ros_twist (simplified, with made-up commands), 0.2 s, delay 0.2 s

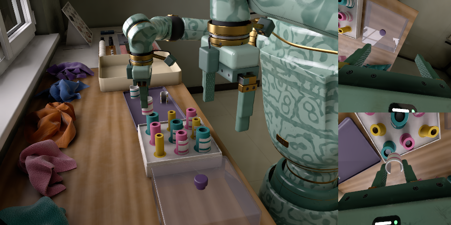R 579 -147 166, -1 -1 -100, 34 94 -1, 37. L 528 229 309, 0 0 -100, 0 100 0, 110. Base. Camera 774 638 552, -29 -83 -47, -94 34 -2

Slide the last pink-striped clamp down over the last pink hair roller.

right_twist: {linear: {x: 0.017, y: 0.058, z: 0.001}, angular: {x: 0.00, y: 0.00, z: 0.11}}
right_gripper: {position: 0.034}
left_twist: {linear: {x: 0.000, y: 0.000, z: 0.000}, angular: {x: 0.00, y: 0.00, z: 0.00}}
left_gripper: {position: 0.110}
cmd_vel: {linear: {x: 0.000, y: 0.000}, angular: {z: 0.00}}
